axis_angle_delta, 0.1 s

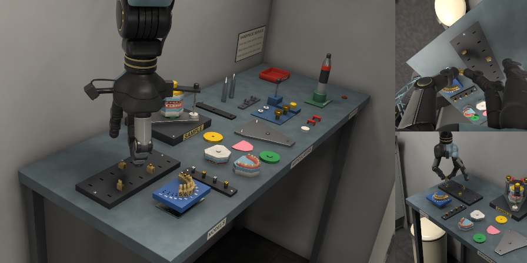R 558 394 106, 0 1 -100, 94 -34 0, 9, tips 0 -17 175, 30 99 175, 0 15 177, -30 97 175. Camera -159 841 589, 68 -57 -45, -60 -79 9

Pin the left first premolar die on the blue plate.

position: -4.9 -2.9 -0.3; rotation: -0.03 0.03 -1.00 17.0; gripper: 0.0; thumb: 0.0 1.1 -0.4; index: 0.0 -0.3 0.1; middle: 0.0 -1.7 -0.7; ring: 0.0 -0.3 0.1
